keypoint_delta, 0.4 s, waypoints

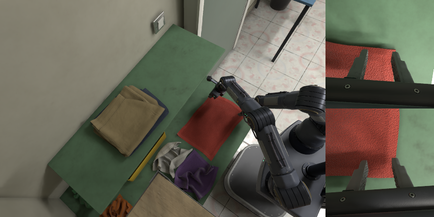R 369 1248 501, -21 96 17, 62 0 78, 40. L 200 1247 631, -24 95 19, 62 0 78, 39. Base. Camera 2070, -9 91 40, 100 10 0

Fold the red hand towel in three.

R500525501499499499499499499 L500525500 B500500500
